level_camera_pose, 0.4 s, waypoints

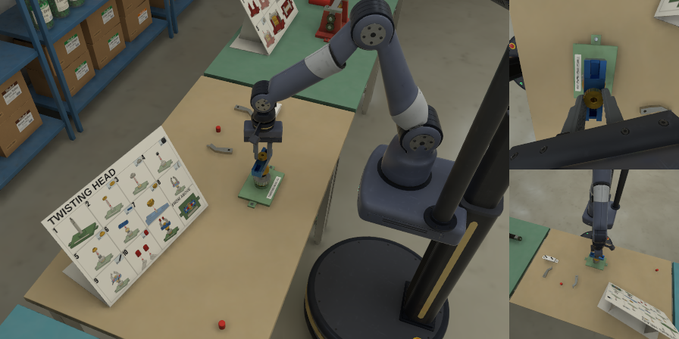R 28 1007 1012, 0 100 0, -100 0 2, 27. Base. Camera 1152, 0 73 69, 100 0 0
R507752503500600500400500502027 B500500500

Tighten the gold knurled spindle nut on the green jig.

R507752503501600499444501583000
